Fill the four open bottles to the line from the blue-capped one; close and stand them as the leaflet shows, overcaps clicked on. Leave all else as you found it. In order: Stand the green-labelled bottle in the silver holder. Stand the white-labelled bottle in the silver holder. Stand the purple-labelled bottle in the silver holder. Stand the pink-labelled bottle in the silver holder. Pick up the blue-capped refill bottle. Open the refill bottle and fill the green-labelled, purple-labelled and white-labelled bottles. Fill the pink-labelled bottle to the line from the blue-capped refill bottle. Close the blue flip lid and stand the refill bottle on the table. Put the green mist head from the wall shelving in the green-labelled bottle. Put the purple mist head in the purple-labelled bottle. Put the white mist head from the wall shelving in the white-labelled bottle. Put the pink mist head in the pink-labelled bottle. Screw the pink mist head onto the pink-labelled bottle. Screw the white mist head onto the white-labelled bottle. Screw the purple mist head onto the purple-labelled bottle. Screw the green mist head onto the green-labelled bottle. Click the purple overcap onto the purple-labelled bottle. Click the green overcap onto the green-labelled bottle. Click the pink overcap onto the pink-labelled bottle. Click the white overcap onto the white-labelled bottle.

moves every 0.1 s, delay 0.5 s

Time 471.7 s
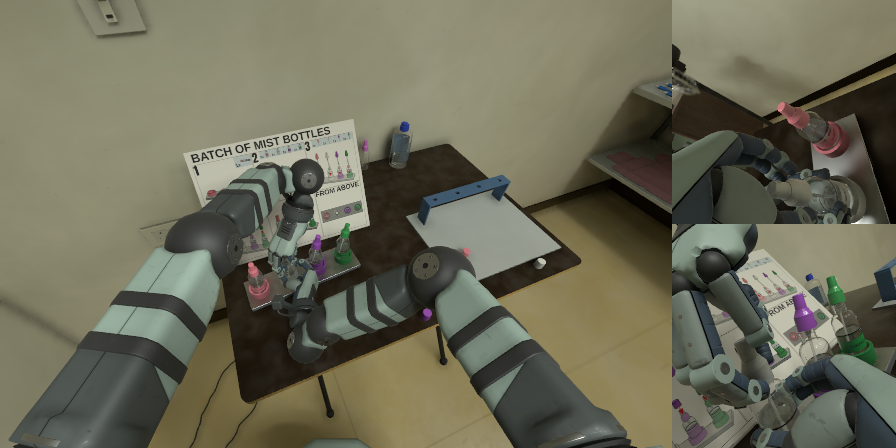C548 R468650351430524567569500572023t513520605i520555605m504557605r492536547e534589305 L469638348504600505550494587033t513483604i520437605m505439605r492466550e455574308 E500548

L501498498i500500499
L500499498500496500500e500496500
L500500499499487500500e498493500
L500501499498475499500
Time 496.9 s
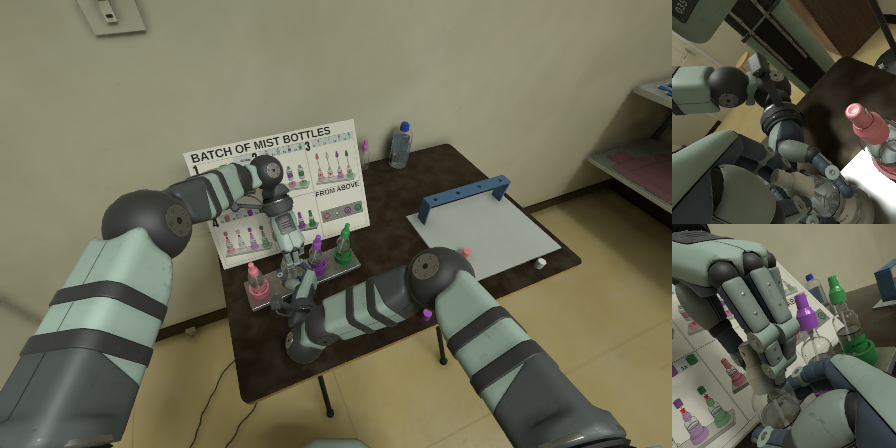C548 R467650350430524567569500572020t514522605i520553604m506556605r492536547e534590305 L470638348500600500452500587010t514472604i517445606m505454604r491463547e441566308 E500548

hold
hold
hold
hold
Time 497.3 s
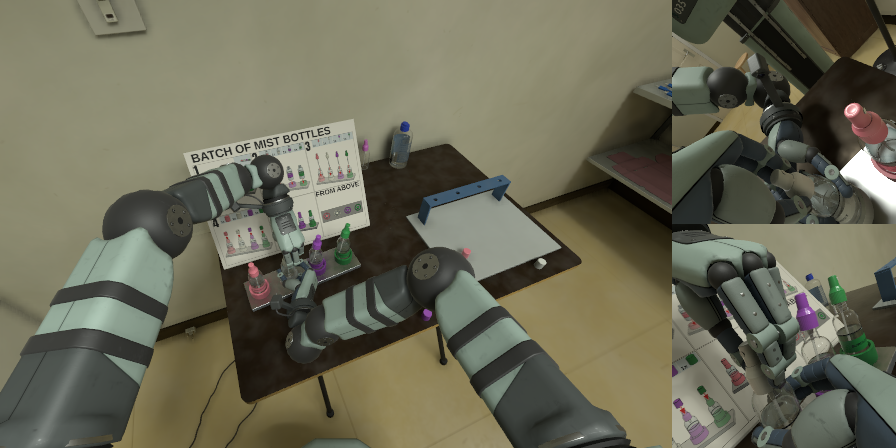C548 R467650350430524567569500572019t514522605i520553604m506556605r492536547e534590305 L470638348500600500452500588010t514472604i519445606m505454604r491463547e442566308 E500548

hold
hold
hold
hold
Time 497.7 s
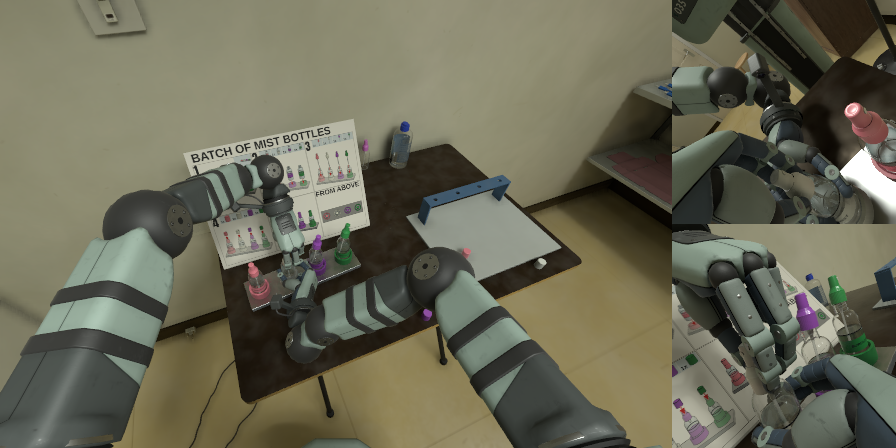C548 R467650350430524567569500572019t514522605i520553604m506556605r492536547e534590305 L470638348500600500452500588009t513472604i522446606m505454604r491463547e442566308 E500548

Li495521491
hold
hold
hold
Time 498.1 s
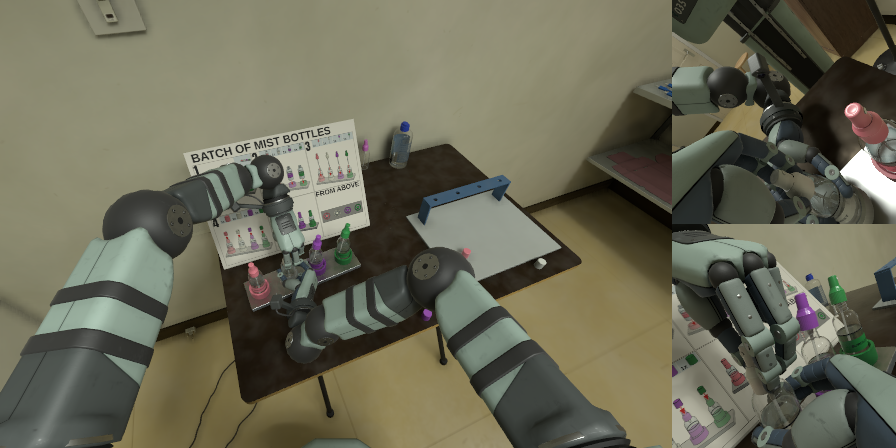C548 R467650350430524567569500572019t514522605i520553604m506556605r492536547e534590305 L470638348500600500452500588009t513472604i522446606m505454604r491463547e442566308 E500548

hold
hold
Lt499479492i493521491m500504498
hold
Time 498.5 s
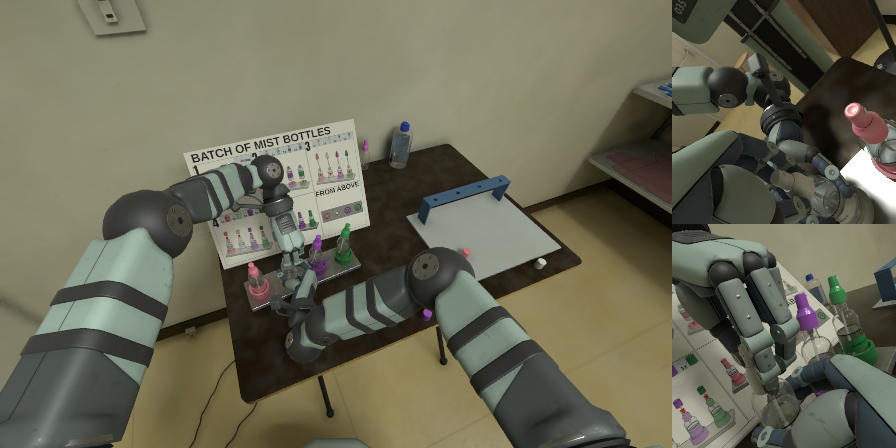C548 R467650350430524567569500572019t514522605i520553604m506556605r492536547e534590305 L470639348500600500452500588009t513472604i524447605m505455604r491463547e442566308 E500548

hold
Lt500478491
hold
hold
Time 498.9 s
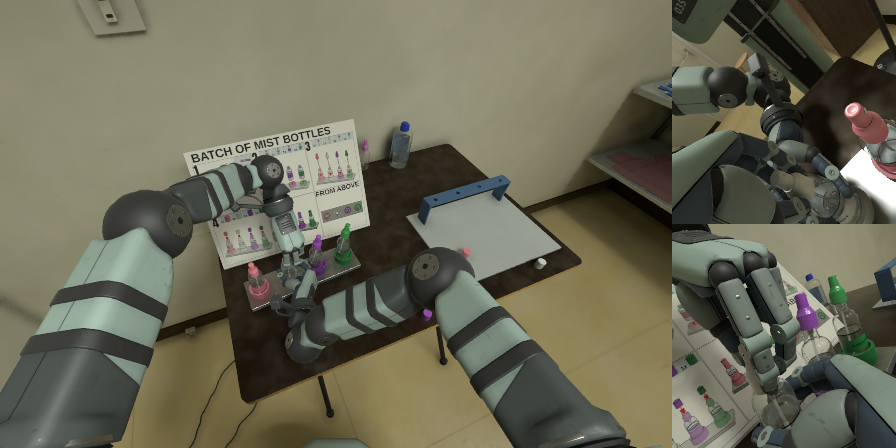C548 R467650350430524567570500572019t514522605i520553604m506556605r492536547e534590305 L470639348500600500452500588009t513472604i524447605m505455604r491463547e442566308 E500548

hold
hold
hold
Lt501478491
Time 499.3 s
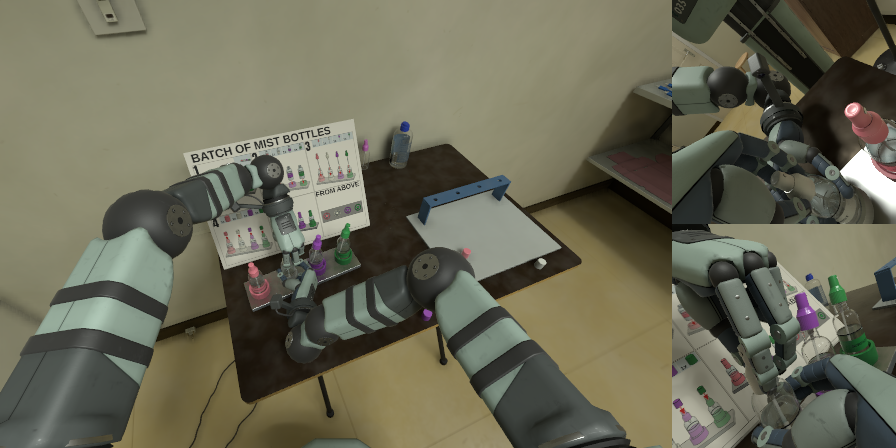C548 R467650351430524567570500572019t514522605i520553604m506556605r492536547e534590305 L470639348500600500452500588009t512473604i524448605m505455604r491463547e442566308 E500548

hold
hold
hold
hold
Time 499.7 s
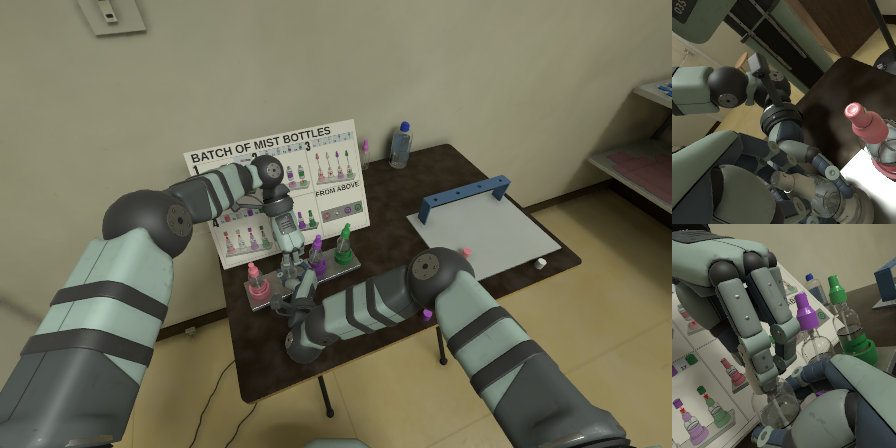C548 R467650351430524567570500572019t514522605i520553604m506556605r492536547e534590305 L470639348500600500452500588009t513473604i524448605m505455604r491463547e442566308 E500548

hold
Lt502478491
hold
hold
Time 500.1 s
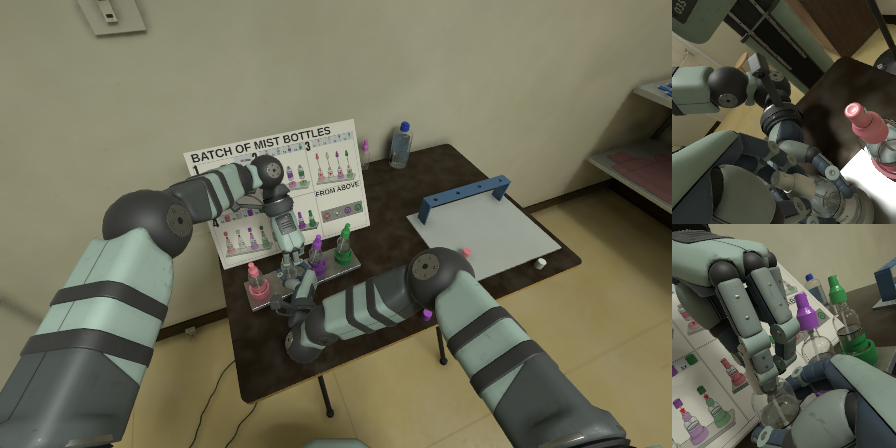C548 R467650350430524567570500572019t514522605i520553604m506556605r492536547e534590305 L470639348500600500452500588009t513473604i524448605m505455604r491463547e442566308 E500548

hold
hold
hold
hold
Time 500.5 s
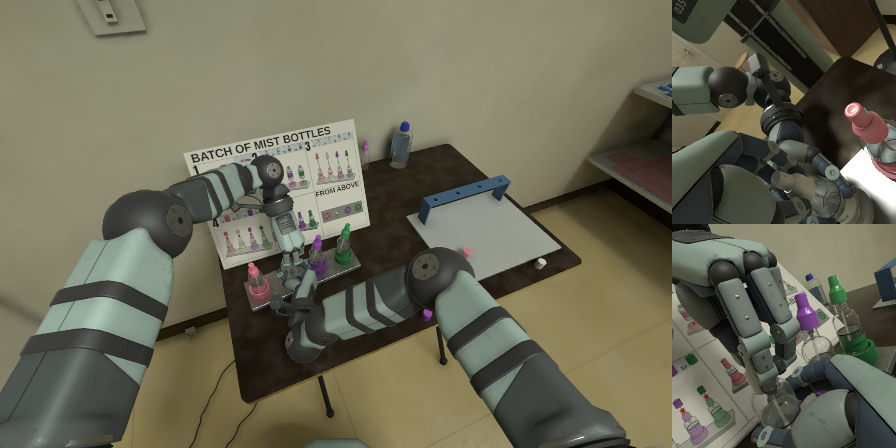C548 R467650350430524567570500572019t514522605i520553604m506556605r492536547e534590305 L470639348500600500452500588009t513473604i524447605m505455604r491463547e442566308 E500548

hold
hold
Lt502477491
hold
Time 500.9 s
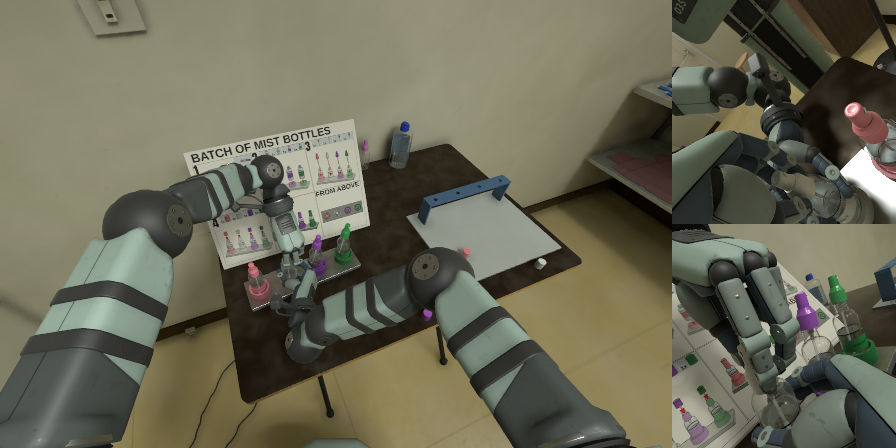C548 R467650350430524567569500572019t514522605i520553604m506556605r492536547e534590305 L470639348500600500452500588009t514473604i524447605m505455604r491463547e442566308 E500548

hold
hold
hold
hold
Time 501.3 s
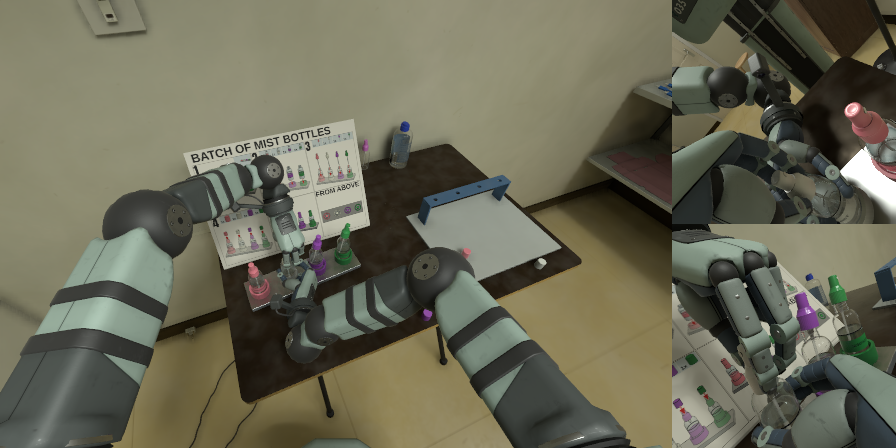C548 R467650350430524567569500572019t514522605i520553604m506556605r492536547e534590305 L470639348500600500452500588009t514473604i524447605m505455604r491463547e442566308 E500548

hold
hold
Lt503477490
hold
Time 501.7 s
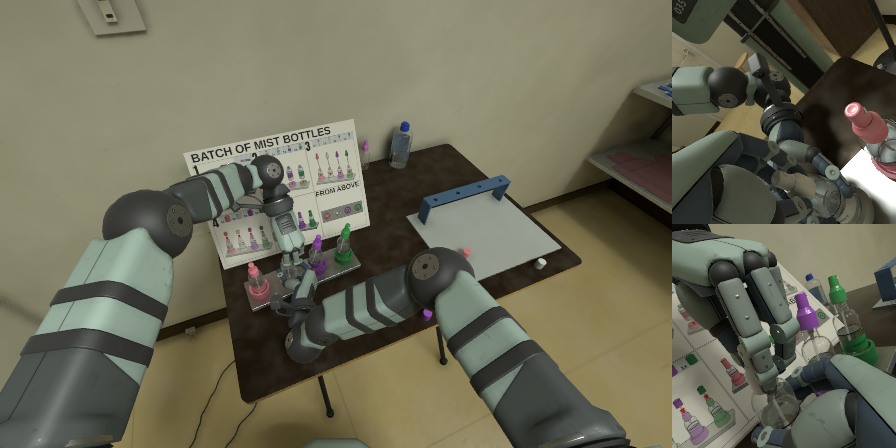C548 R467650350430524567569500572019t514522605i520553604m506556605r492536547e534590305 L470638348500600500452500588009t514473604i524447605m505455604r491463547e442566308 E500548

hold
hold
hold
hold
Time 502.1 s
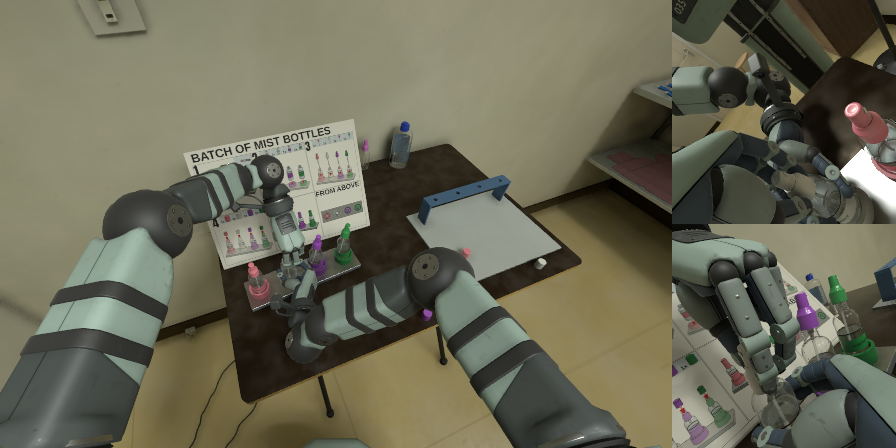C548 R467650350430524567569500572019t514522605i520553604m506556605r492536547e534590305 L470638348500600500452500588009t514473604i524447605m505455604r491463547e442566308 E500548

hold
hold
hold
hold
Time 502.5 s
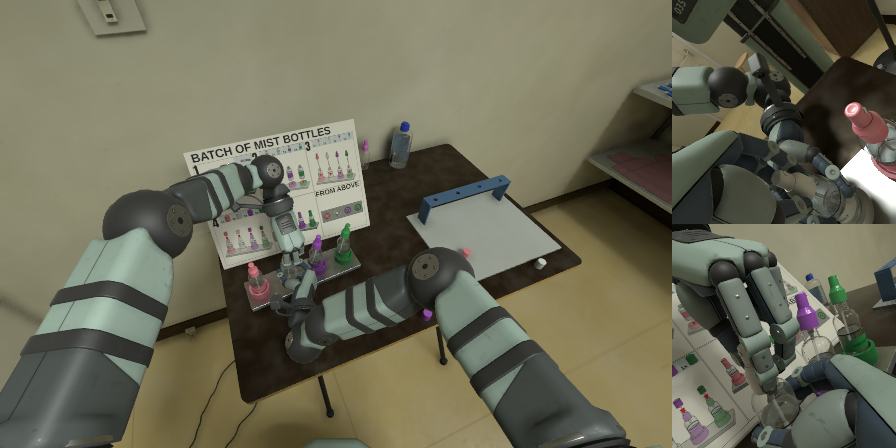C548 R467650350430524567569500572019t514522605i520553604m506556605r492536547e534590305 L470638348500600500452500588009t514473604i524447605m505456604r491463547e442566308 E500548

hold
hold
hold
hold
